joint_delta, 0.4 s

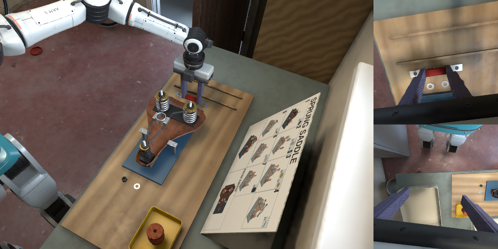R joints 130 14 -91 94 -51 96 -98, 342 -6 389, 0 0 -100, 0 100 0, 128. L joints 54 85 -75 60 99 -71 -107, 331 697 32, 0 0 -100, 98 19 0, 49. Torso joints 384. Base. Camera 746 100 870, -34 47 -81, 79 61 2

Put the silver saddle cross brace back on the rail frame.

R500501500501500500500500 L535529536535470434517491 B500500500
